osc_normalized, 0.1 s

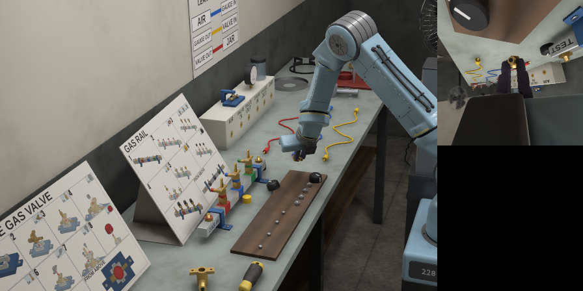R -222 -474 76, -40 -31 -86, 60 -80 1, 10. Base. Camera 1588 69 925, -84 -38 -39, -39 92 -5

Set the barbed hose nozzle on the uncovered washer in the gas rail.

[0.067, -0.021, 0.045, 0.024, -0.040, 0.000, 1.00, 0.000, 0.000, 0.000]
